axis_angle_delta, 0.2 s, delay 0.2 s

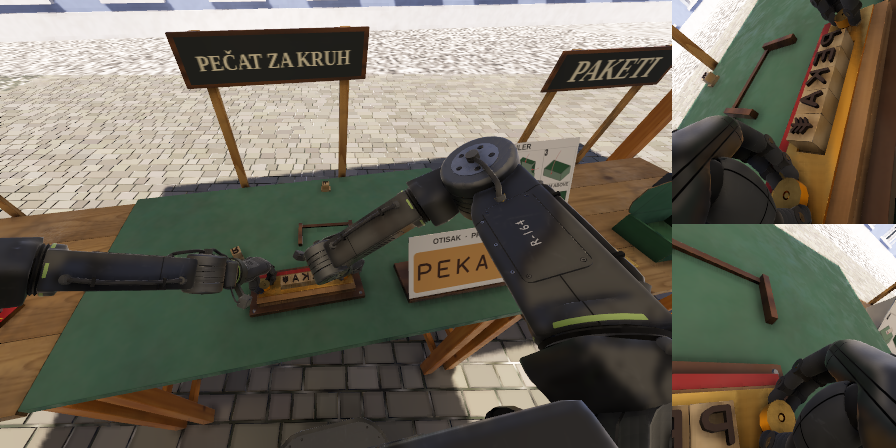R 478 -102 45, -1 1 -100, 72 -70 -1, 19, tips 12 25 104, 20 56 105, 5 58 105, -8 34 50, -18 33 45. L 479 108 46, -1 1 -100, -75 66 2, 19, tips 14 -25 104, 20 -56 105, 5 -58 104, -8 -34 50, -18 -33 45. Base. Camera 133 -13 613, 68 -13 -73, -19 -98 0

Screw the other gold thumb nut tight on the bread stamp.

right position: 0.1 -0.1 0.2; rotation: -0.08 -0.02 1.00 8.8; gripper: 2.4; thumb: -0.1 -0.3 0.0; index: 0.0 0.3 0.0; middle: 0.0 0.3 0.0; ring: 0.0 0.0 0.1; little: 0.0 0.0 0.1
left position: 0.2 0.0 0.1; rotation: -0.07 -0.05 1.00 9.4; gripper: 2.4; thumb: 0.0 0.3 0.0; index: 0.0 -0.2 0.0; middle: 0.0 -0.2 0.0; ring: 0.0 0.0 0.1; little: 0.1 0.0 0.0
base: 0.0 0.0 0.0
